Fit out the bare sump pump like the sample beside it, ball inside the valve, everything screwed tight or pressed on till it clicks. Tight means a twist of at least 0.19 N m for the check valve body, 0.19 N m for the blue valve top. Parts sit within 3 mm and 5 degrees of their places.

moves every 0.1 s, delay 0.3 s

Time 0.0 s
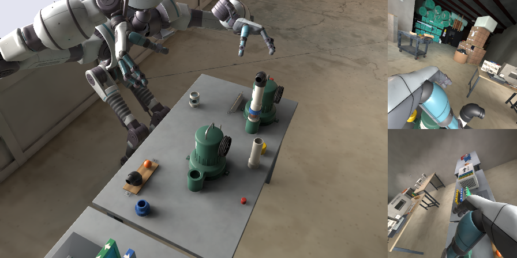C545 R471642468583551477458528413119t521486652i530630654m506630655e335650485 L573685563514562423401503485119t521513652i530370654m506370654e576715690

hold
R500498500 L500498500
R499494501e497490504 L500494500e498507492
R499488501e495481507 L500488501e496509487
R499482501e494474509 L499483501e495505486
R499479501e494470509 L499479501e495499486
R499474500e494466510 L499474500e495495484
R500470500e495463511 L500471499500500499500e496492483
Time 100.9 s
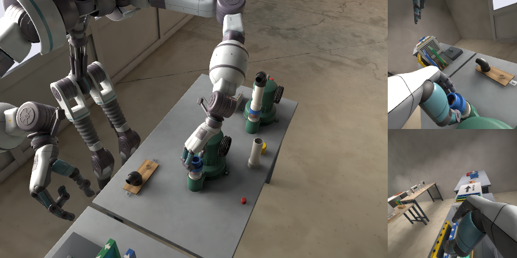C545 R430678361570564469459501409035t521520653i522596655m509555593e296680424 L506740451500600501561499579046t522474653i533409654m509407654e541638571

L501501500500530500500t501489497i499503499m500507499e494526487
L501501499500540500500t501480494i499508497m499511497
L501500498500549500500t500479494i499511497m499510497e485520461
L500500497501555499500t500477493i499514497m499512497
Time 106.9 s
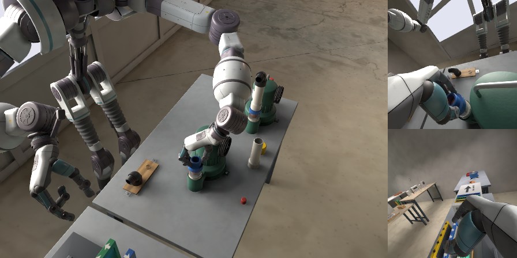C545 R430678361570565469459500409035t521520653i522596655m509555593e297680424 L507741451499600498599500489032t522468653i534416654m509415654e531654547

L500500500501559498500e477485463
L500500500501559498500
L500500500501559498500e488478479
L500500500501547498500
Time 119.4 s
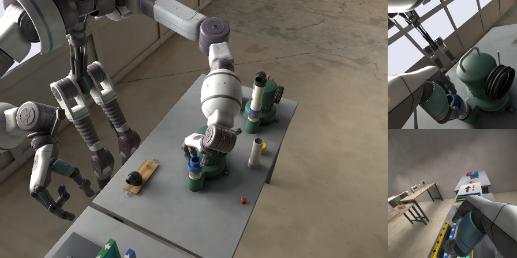C545 R430678361570564469459500409035t521520653i522596655m509555593e296680424 L508741452500600500571500429033t521467653i534417655m509409655e523653534

L500499499500523500500t502479494e493492486
L500499499500540500500i499508498m499514496
L499499499501534499500t500476493i499509498m499516495
Lt497474490i499510497m500517494
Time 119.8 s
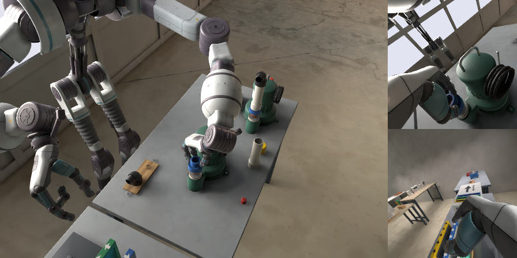C545 R430678361570564469459500409035t521520653i522596655m509555593e297680424 L509741452500600500568500427030t522465652i533418653m509411654e522652532

Lt495471488i499511496m500518493
hold
L499499500500504500500t494468488i498513497m500521493
L499499499499523500500e496489493
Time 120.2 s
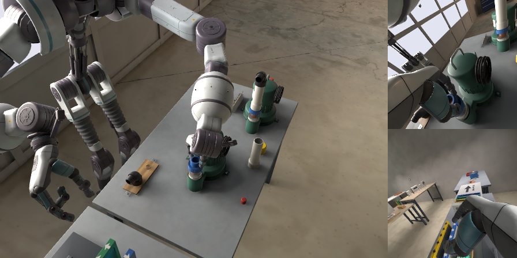C545 R430678361570564469459501409035t521520653i522596655m509555593e297680424 L509741451500600500537500407026t528462652i533420653m508412654e520650527

L498499499499541500500
L497499499500534500500
L495500500501515500500t492471488i499507498m501522492
Lt489472488i499505498
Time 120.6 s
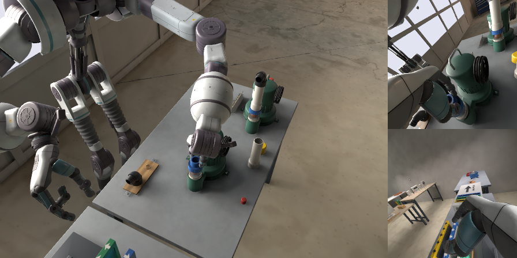C545 R431678361570564469459500409035t521520653i522596655m509555593e297680424 L509741451500600500518500402022t529460652i533424653m507413654e519647526

L495499501
Lt492479492i500503499m500516495
Lt496493498i500501500m500505499
Lt500500499i500499500m499500500
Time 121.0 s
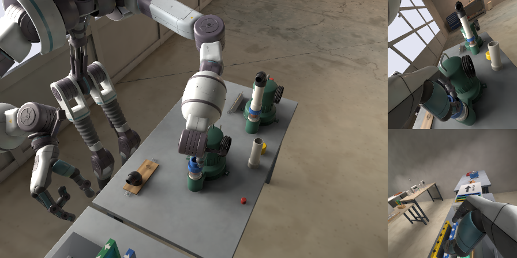C545 R431678361570565469459500409035t521520653i522596655m509555593e297680424 L510741451500600500497500400017t530459652i532427652m509414654e518646525

L496499500499500500500t499500500m499499500
L497500500499499500500t498500500i500499500
L498500500t498500500m500499500
L498500500500496500500t498502500i500497500m500497500
L498500501500483500500t494510501i500489501m501493500e501504501
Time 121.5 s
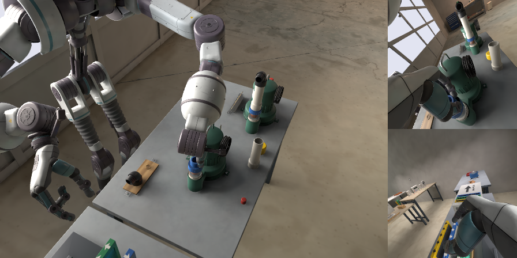C545 R430678361570564469459500409035t521520653i522596655m509555593e296680424 L509741451500600500497500400021t533460652i533426652m508413655e518646525

L499500501500469500500t490518501i500481502m501490500
L500500501500461501500t488519501i500480502m501494500
L501500502500459501500t492511500i500491501m500498500e509512515
L501501503500459501500t498502500i500499500m500502499
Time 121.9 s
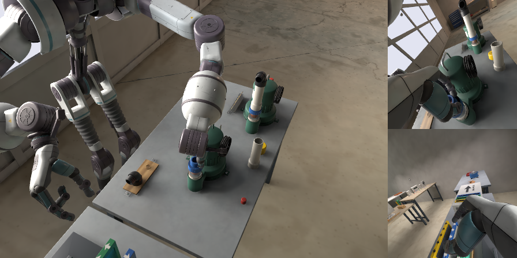C545 R430678361570564469459501409035t521520653i522596655m509555593e296680424 L509741451501600500512500401033t530466652i533419653m508408655e519648526

L501499502500461500500t501497500m500503500
L500500502500475501500
L500500501499489501500m500502500
Le502497502
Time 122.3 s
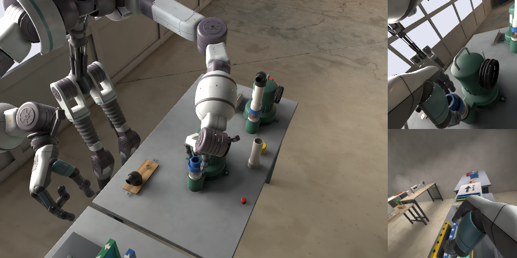C545 R430678361570564469459500409035t521520653i522596655m509555593e296680424 L509741452501600500563500422054t521479653i533406654m509404654e523653533

L500501500500500500500i500501500m500502500
Lt500496500i500504500m500505500
Lt500492500i500508500m500508500
Lt500490500i500510500m500499500
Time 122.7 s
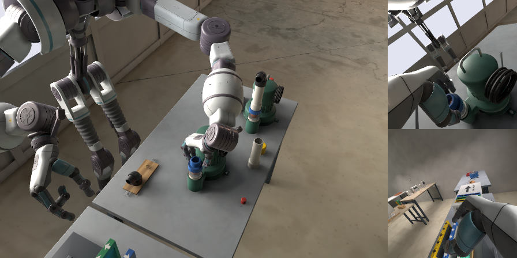C545 R430678361570564469459500409035t521520653i522596655m509555593e296680424 L509741452500600500575500433050t522477653i533406654m509407654e524652535

Lt500490500i500511500
L501500499t500500499i500499500m500503499
Lt501491498i500502499m500511498
Lt502479493i499508497m499517495
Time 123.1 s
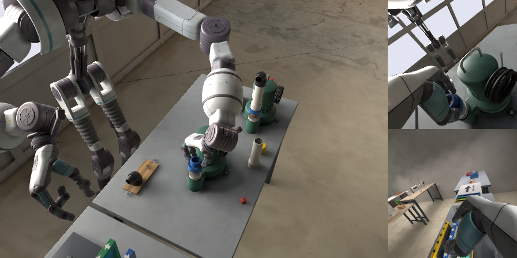C545 R430678361570564469459500409035t521520653i522596655m509555593e296680424 L509741452500600500574500433037t522469653i533415654m509408655e524653535

Lt503469489i498515495m499520493
Lt503470489m499521493
L500499499500503500500t503469488i498514496m499523492
L500499498500523500500
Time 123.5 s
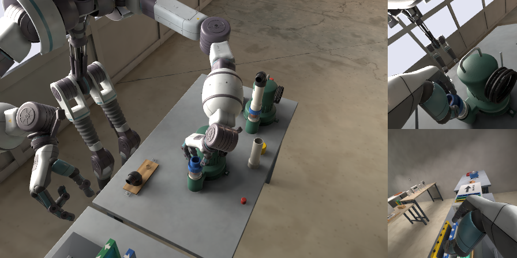C545 R430678361570564469459500409035t521520653i522596655m509555593e296680424 L509741452500600500574500433029t522464652i533419653m509410655e524653534

L500500498500540500500e487491478
L499499498500534499500t501469488i499512496m500525492
L500499499
Lt494470488i499512496m501522492
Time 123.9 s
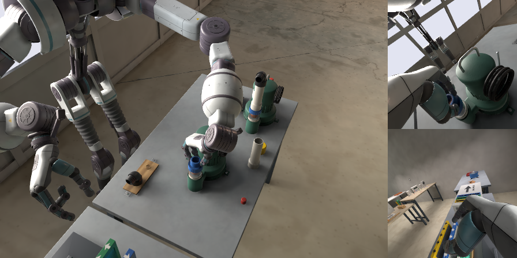C545 R430677361570564469459500409035t521520653i522596655m509555593e296680424 L509741452499600500560500420025t526462651i533421653m507411654e521651530

L500500499500501500500
Lt493469488i498510498m500524492
hold
L498499499500504500500t493470488i498508498m499525491
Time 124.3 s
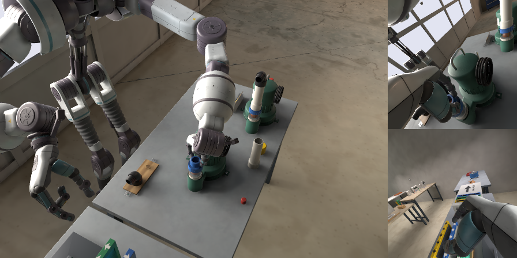C545 R430678361570564469459500409035t521520653i522596655m509555593e297680424 L509741452500600500541500409020t528460651i533426652m508412654e520650528

L497500498500523500500
L497500498500541499500t492471488e493485488
L496500498500534499500t491473489i499505498m500524491
L493499499500516500500t497475490i499506498m500522493
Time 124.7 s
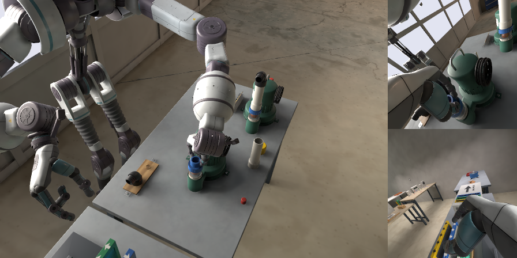C545 R430678361570564469459500409035t521520653i522596655m509555593e297680424 L510741452500600500537500407019t528459651i533427652m508413655e520650527

Lt495479492i500504499m500520493
Lt494482494i500502500m499518495
Lt493488496i500501500m499516495
L494500498t492496498i500494501m499510496
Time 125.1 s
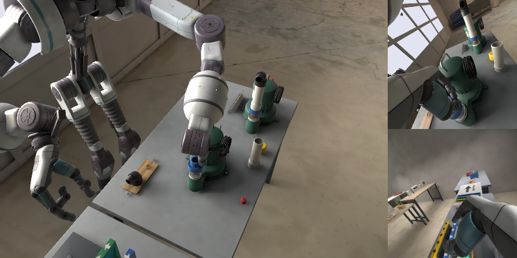C545 R430678361570565469459500409035t521520653i522596655m509555593e297680424 L510741451500600500501500400009t532453650i532432651m509416655e519646525

L495500498500499500500t489512502i501483503m500499498
L495500498t488524503i501477503m500491499
L495500497499499500500t487526503i501481502m500490500
Lt487524501i501489501m500491500
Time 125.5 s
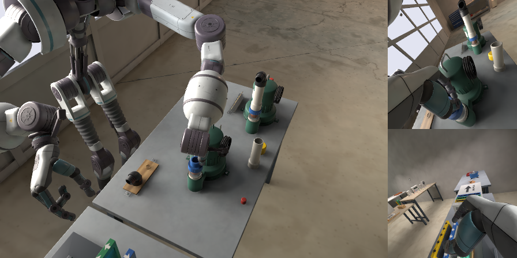C545 R430678361570564469459500409035t521520653i522596655m509555593e297680424 L510741452500600500501500400009t533452650i532430652m509416655e519646525

L499500499500495500500t495510500m500497500
L501499501500477500500t500501500
L502500502500457500500t502497500m500501500e507513512
L503501503500446500500t502496500
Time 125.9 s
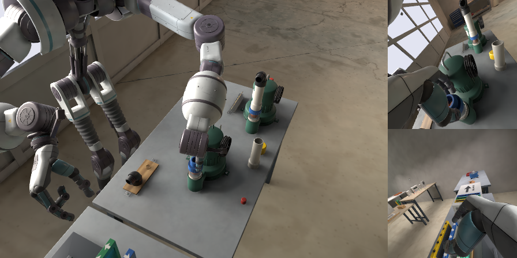C545 R430678361570564469459501409035t521520653i522596655m509555593e296680424 L509741451500600500503500400053t520480653i534407655m509406654e518647525

L502501502500447501500e516513526
L501500502500465501500
Lm500501500
hold
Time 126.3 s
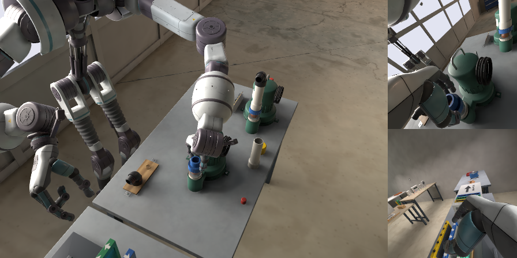C545 R430678361570564469459501409035t521520653i522596655m509555593e296680424 L509741451501600500557500418051t521478653i534407655m509406654e522652532

Lt500499500i500502500m500501500
Lt500496500i500506500m500499500
L500500500t500492500i500509500
Lt500490500i500511500
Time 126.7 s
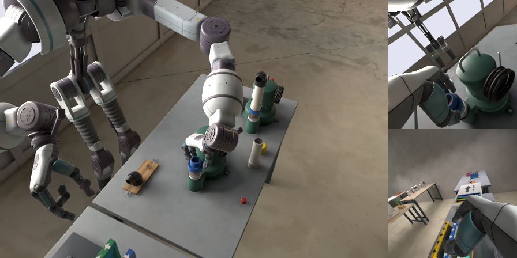C545 R430678361570564469459500409035t521520653i522596655m509555593e296680424 L509741452500600500573500432050t521477653i534407655m509406654e524653534

Lt500490500i500506500
Lt500492500
Lt501496499i499504499m500505499
Lt502486495i498511497m500511497
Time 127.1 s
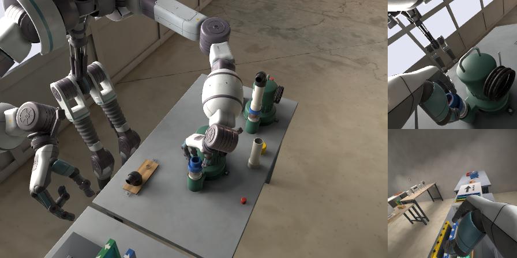C545 R430678361570564469459500409035t521520653i522596655m509555593e297680424 L509741452500600500573500432038t521469653i534416655m509405655e524653534

L500500500500503500500t502483494i498512496m500512497
L500500499500523500500t501483494i498512496
L500499498500540500500t502480493i498513496m499511497e486489478
L499499497500534500500t501480493i499509497
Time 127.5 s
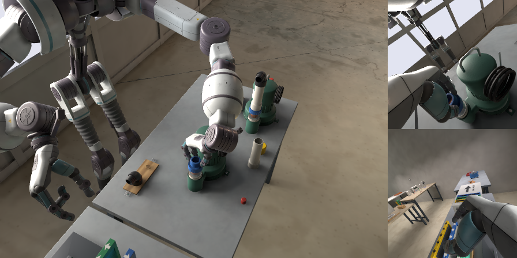C545 R430678361570564469459500409035t521520653i522596655m509555593e297680424 L509741452500600500573500432029t522463652i534418655m509408654e524653534

Lt498478492i499510497m500512496
Lt497475491i499510497m500514496
Lt496474490i498510497m500515495
L498499499500504499500t496471488i498514496m500519494
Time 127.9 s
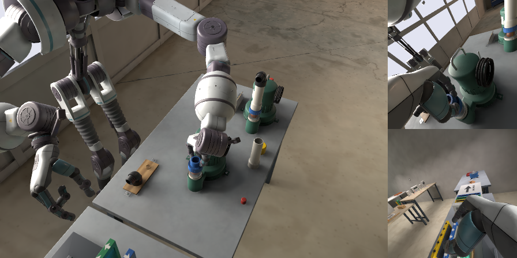C545 R430678361570564469459500409035t521520653i522596655m509555593e297680424 L510741451499600500541500409023t526460651i533424653m508410653e520650528

L497499499500524499500t496471488m500520494
L496499498500541500500t496471488e494485489
L495499498500534500500t495470488i498508497m500520494
L494499500500516500500
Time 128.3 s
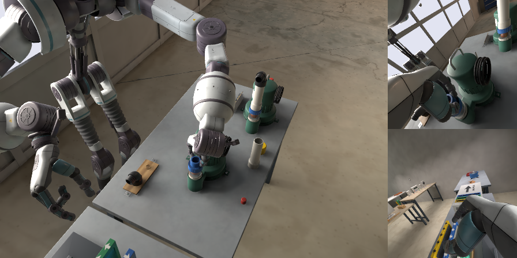C545 R430678361570564469459500409035t521520653i522596655m509555593e297680424 L510741451500600500536500407020t527459651i533427653m508410653e519650527

Lt491474489
Lt489475489i499505498
Lt494482493i500504499m501513496
L494499500500500500500t497494498i500501500m500504499
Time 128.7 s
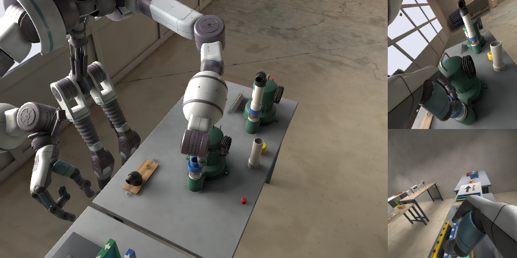C545 R430678361570565469459500409035t521520653i522596655m509555593e297680424 L510741451500600500500500400013t530455651i532431652m508413653e518646525

Lt501500500i500499500m499500500
L495499501500499500500t499500500m499500500
Lt499500500i499499500m500499500
L496500500500499500500t498500500
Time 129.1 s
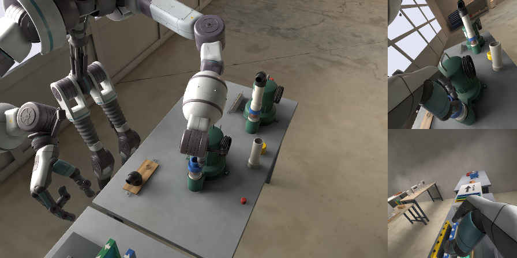C545 R430678361570564469459500409035t521520653i522596655m509555593e296680424 L510741451500600500500500400015t531457651i533430652m508412654e518646525

L496500500500495500500t498502500i500497500m500497500
L496500501500477500500t494511500i500488501m500492500
L497500502499457501500t491519501i500479501m501489500e507514512
L498500503499446501500t489522500i500476501
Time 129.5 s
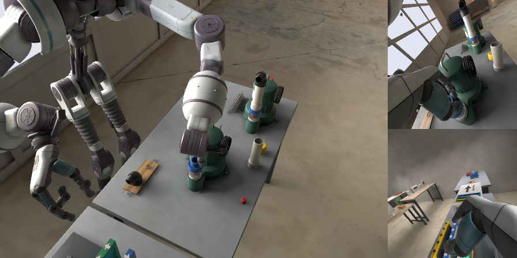C545 R430678361570564469459500409035t521520653i522596655m509555593e296680424 L510741451501600500503500400019t532458651i533428652m508410654e518646525

L501499502500447501500t492514501i500482501m501496501e516513525
L502500502500465501500t497503501i501496501m501500501
L501501501500485501500t501497501i500504501m500502500
Lm500503500
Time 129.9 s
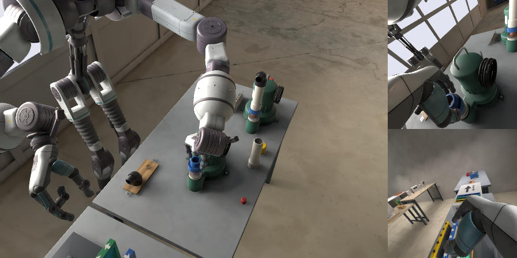C545 R430678361570564469459501409035t521520653i522596655m509555593e296680424 L509741451501600500563499422058t521480652i533403654m509400654e522652532

Lt501497500i500500501
Lt500495500i500502500m500504500
Lt500492500i500505500m500507500
Lt500490500i500509499m500510500
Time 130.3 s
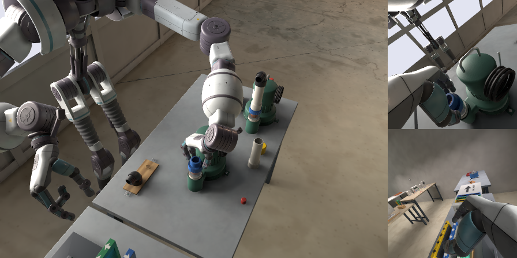C545 R430678361570564469459500409035t521520653i522596655m509555593e296680424 L509741452500600500573500431053t522477653i533406655m509402655e524653534

Lt500490500i500511500m500511500
Lt500492500i500511500m500499500
L501500499t500500499i500500499m500502499
Lt501487495i499503498m500509496
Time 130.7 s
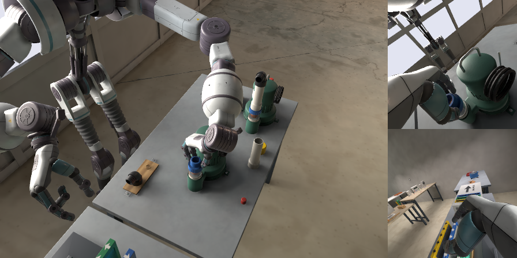C545 R430678361570564469459500409035t521520653i522596655m509555593e297680424 L509741452500600500572500431035t522467653i533414655m509409655e524653534

Lt502477492i499508497m500516495
Lt502477493i499510497
L500499500500504500500t501480494
L500499499500523500500t501478493i499509498m499517495
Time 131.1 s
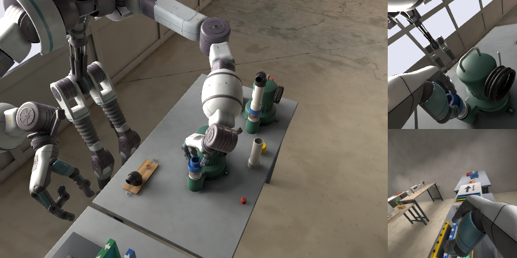C545 R430678361570564469459500409035t521520653i522596655m509555593e296680424 L509741452500600500572500431030t522463652i533417654m509409654e524653534

L500499498500540500500t501480493i499508498m499516495e486489478
L499499498500534499500t500476491i499508498m500517494
Lt497473490i498509497m500518494
Lt495473489i498510497m500519493
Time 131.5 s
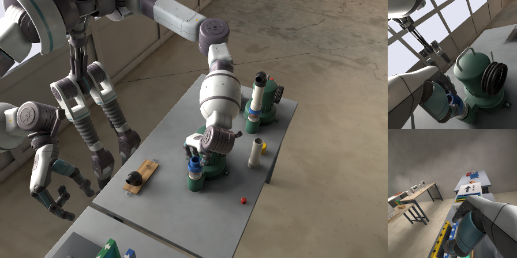C545 R430678361570564469459500409035t521520653i522596655m509555593e297680424 L509741451499600500551500414026t527462652i533420653m508410654e521652530

Lt495470489i498512497m500522493
Lt496477492i499509498m500517495
Lt499492498i500502500m500506499
Lt500501500i500498500m500499500
